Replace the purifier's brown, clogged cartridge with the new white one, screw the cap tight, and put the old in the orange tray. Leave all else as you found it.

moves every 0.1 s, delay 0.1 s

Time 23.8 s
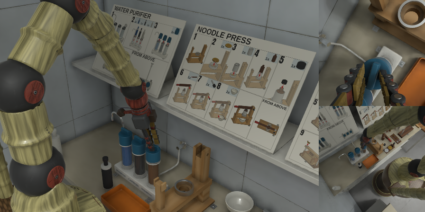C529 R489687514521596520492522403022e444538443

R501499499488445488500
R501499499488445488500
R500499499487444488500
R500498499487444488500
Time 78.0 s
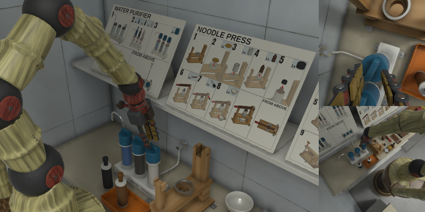C529 R488682513521596520477525406032e438542434

R499498498488444489500
R499498497487444489500
R500498498487445488500
R500499499488445488500
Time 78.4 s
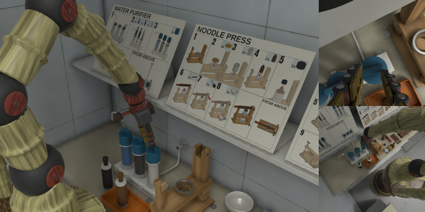C529 R488682513521596520555505417032e439540435

R500498499488444489500
R500498498488444489500
R500498498488444488500
R500499498488444488500
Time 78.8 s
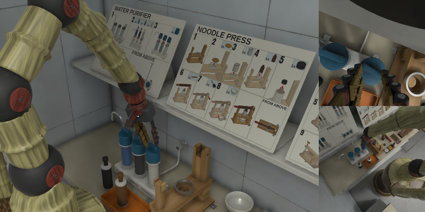C529 R488682513521596520597483482032e440538437

R500500499488447489500
R502509501491460492500
R504518503496478495480
R504515501503510502500
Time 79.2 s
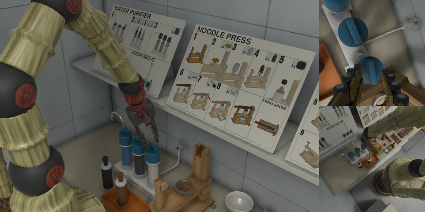C529 R489685513521596520584472547032e442539442

R502504500509539508500
R500498499512554511500
R499499498513556511500
R499499499513556511500
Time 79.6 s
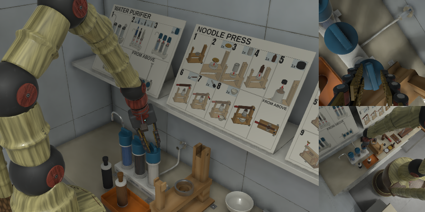C529 R489688514521596520598480495026e442542441

R500499499512556512500
R499499499512556512500
R499499499513556512500
R499498499513556511500
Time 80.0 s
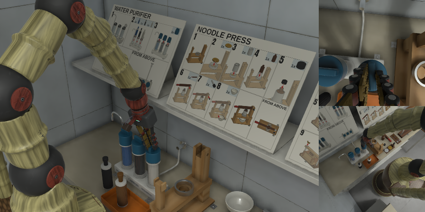C529 R490688514521596520565501424013e441544439

R499498499513556511500
R499498499513556512500
R499498499513556512500
R499498499513556512500
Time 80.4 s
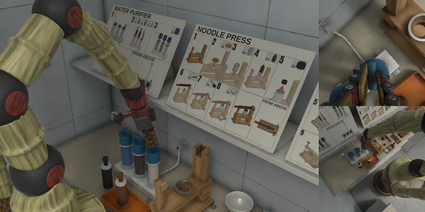C529 R490688514521596520489522403014e440546437

R499498499512554511500
R499498499511545509500
R499498499508534507517
R499497499505519504500
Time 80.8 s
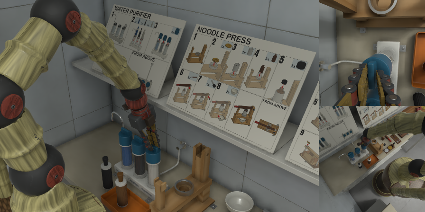C529 R489688514521596520427529438014e439547436

R498495498
R497487496500496499500e495498491
R496481494498487498500e493494489
R497484495494470494500e496494494
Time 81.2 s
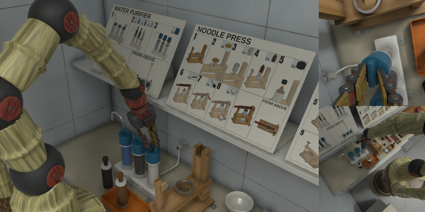C529 R489685514521596520423529443027e437546432

R499492497490455491500e501496502
R500499499488446489500
R500500500487444488500
R500499499487444488500
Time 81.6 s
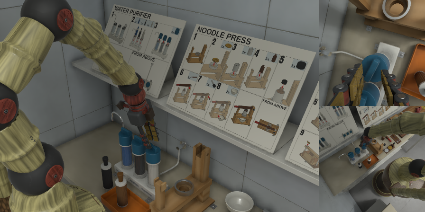C529 R488682513521596521477525406032e437544432

R499498498488445489500
R500497498488445489500
R500498497488444488500
R500499499488444488500
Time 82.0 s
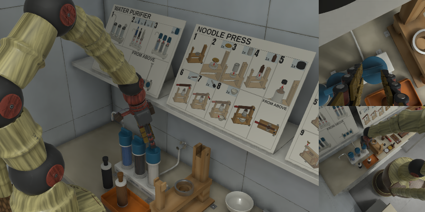C529 R488682513521596520555505416032e438542434

R500499499488444489500
R500499499487444489500
R500498498488444488500
R500498498488445488500
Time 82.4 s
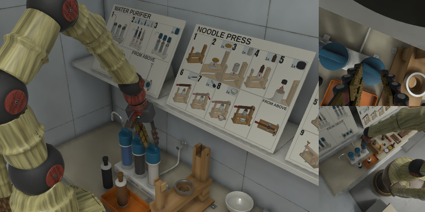C529 R488683513521596520595485472032e439540436

R500500498489447489500
R502509501491460492500
R504518503495478495481
R503515502502510502500
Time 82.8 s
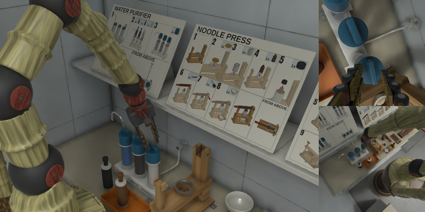C529 R489685513521596520584472547032e442541441

R501505500509538508500
R500498499513554510500
R500499499513557511500
R500499499513556511500
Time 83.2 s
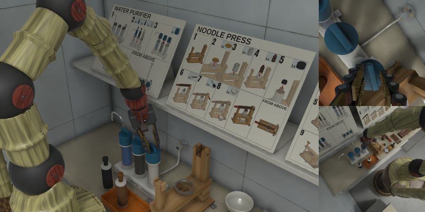C529 R489688514521596520598479495022e441543440

R499499498513556512500
R498499499513556512500
R499498498513556512500
R499498499513556511500
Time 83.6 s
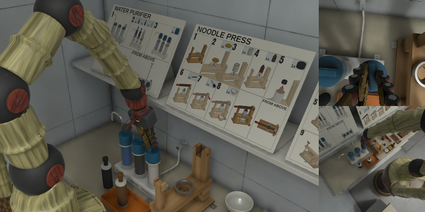C529 R490688514521596520572498431013e440545438

R499498499513556512500
R499498499513556512497
R499498499513556512500
R499498499513556511500
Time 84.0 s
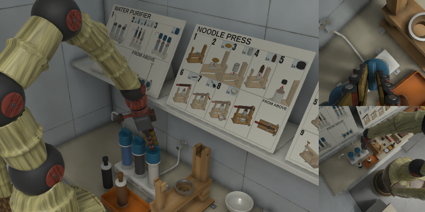C529 R489688514521596520489523403014e439547436

R499498499512554511500
R499498499510545510500
R499497499508534507517
R499496498505519504500
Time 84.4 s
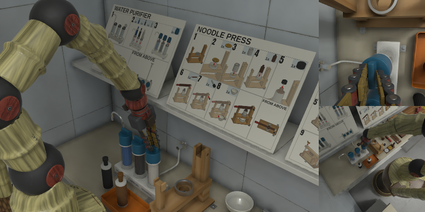C529 R489688514521596519431529433014e439549435

hold
R499496498
hold
hold
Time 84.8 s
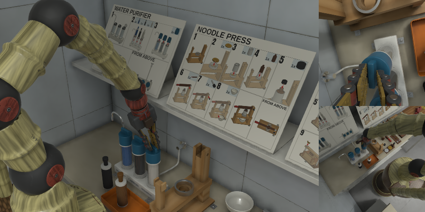C529 R489688514521596520420529447022e438549434

hold
hold
hold
hold
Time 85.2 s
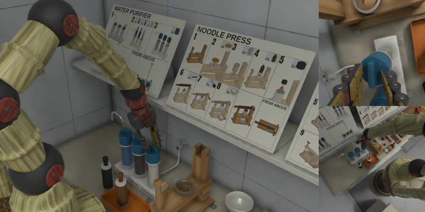C529 R489688514521596520420529447032e438549434

R497489496500495499500e495499493
R495481494498488497500e492496487
R496483495494471494500
R499491498490455491500
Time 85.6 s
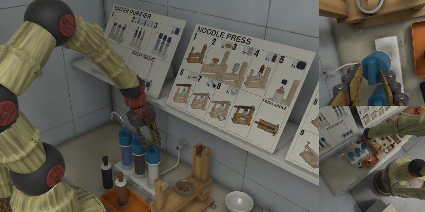C529 R488683513521595521428530437032e436547430

R501499499487446489500
R501500500487444488500
R500499499488444488500
R499498498488445489500
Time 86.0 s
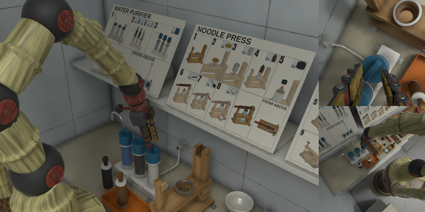C529 R488683513521596520497521402032e437545432

R499498497488445489500
R500498498488444489500
R500498499488444488500
R500499499488444488500
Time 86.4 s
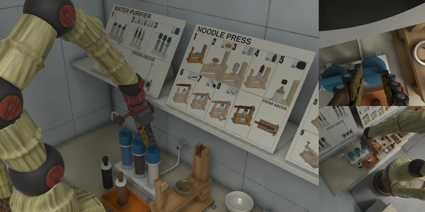C529 R488683513521596520570500429032e438543434

R500498499488444488500
R500499498487445488500
R500498498488445488500e502498505
R500500499488447489500
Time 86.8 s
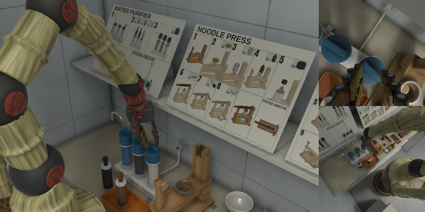C529 R488683513522596520597478502032e439541435

R502509501491459492500
R504518502495478496468
R503515502502508502500
R501504500508534507500
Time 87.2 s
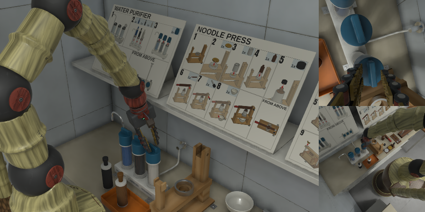C529 R489688514521596520583472548032e442543440

R500498499511547509500
R499499497511550510500
R500498498511550510500
R499499499511550510500
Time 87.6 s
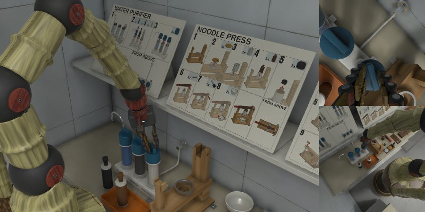C529 R490688514521596520597482483014e441545438

R499499499511550510500
R499499499511549510500
R499499499510542509500
R499499499509533507500
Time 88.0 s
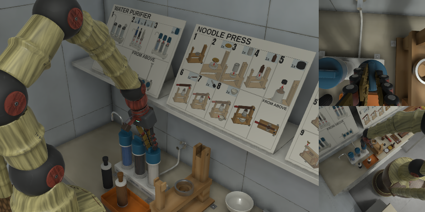C529 R490688514521596519570499429012e440546437

R499499498506521504500
hold
hold
hold
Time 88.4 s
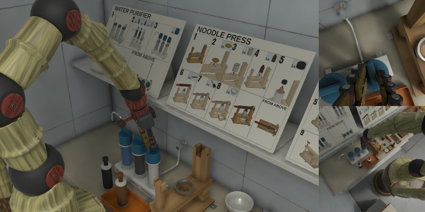C529 R489688514521596520547508412020e439547436

R500499498500503501525
hold
hold
hold
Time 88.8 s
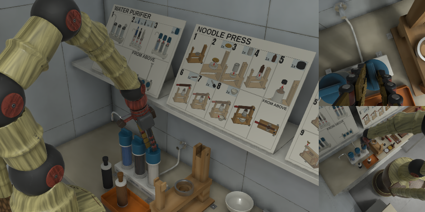C529 R489688514521596520546508411023e440547437

R500499499501501500500
hold
hold
hold
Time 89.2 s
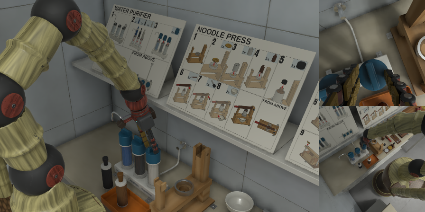C529 R489689514521596520545509411045e439547436

R499496498
R499493497
R496486495500500499540
R492479492500500498540
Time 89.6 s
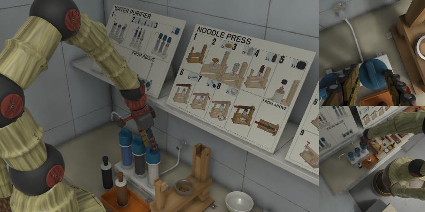C529 R489687514521596520545509411045e439546436

R484472487501499494540
R475470481502498491540
R466471475503497488540
R460475471504496486540e472500444
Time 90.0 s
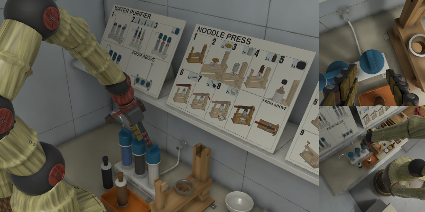C529 R479675507532592524548506413058e427542417

R459480472504495485540
R463485475504495487540e490509449
R471490481503496490540
R481494487501497494540
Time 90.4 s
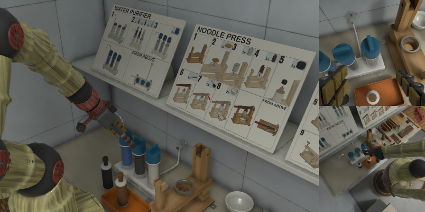C529 R463669496547582532555501416093e421546394

R490497493500498497539
R496498497
hold
hold
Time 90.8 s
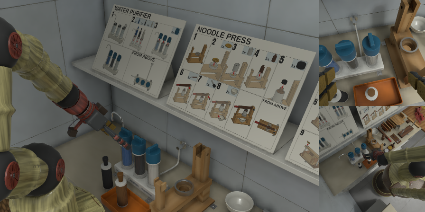C529 R461668495549581533556500417128e422547391

hold
hold
hold
hold
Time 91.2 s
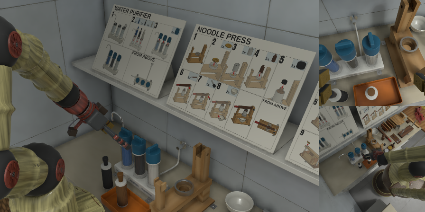C529 R461668495549581533556500417132e422547391

hold
hold
hold
hold
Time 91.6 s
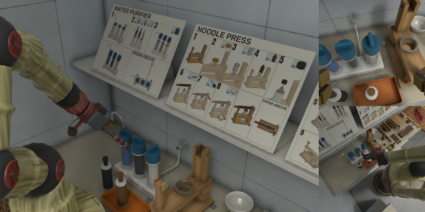C529 R461668495549581533556500417132e422547391

hold
hold
hold
hold
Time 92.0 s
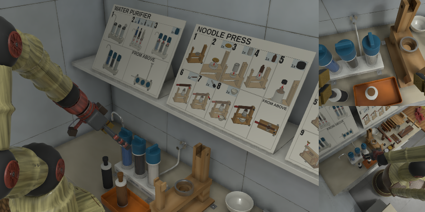C529 R461668495549581533556500417132e422547391

done
